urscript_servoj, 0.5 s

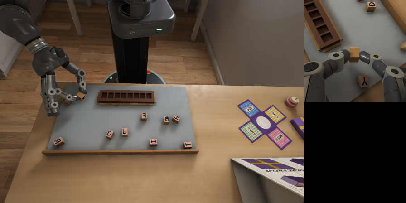R joints 112 45 58 122 -3 44 -36, 403 -293 878, 54 41 -74, 69 -71 11, 15, tips 0 -21 176, 30 106 170, 0 17 178, -30 106 170. Torso joints 696. Camera 824 -160 1406, -51 20 -84, 27 96 7
servoj([1.9572, 0.7871, 1.0039, 2.1219, -0.0608, 0.7741, -0.6306])
rq_move(231)
set_thumb([0.000, -0.021, 0.176])
set_index([0.030, 0.106, 0.170])
set_middle([0.000, 0.017, 0.178])
set_ring([-0.030, 0.106, 0.170])
set_torso([0.696])

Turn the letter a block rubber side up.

servoj([1.8917, 0.8462, 0.8737, 2.1003, 0.0824, 0.7625, -0.8285])
rq_move(255)
set_thumb([0.000, -0.018, 0.174])
set_index([0.030, 0.107, 0.170])
set_middle([0.000, 0.010, 0.176])
set_ring([-0.030, 0.107, 0.170])
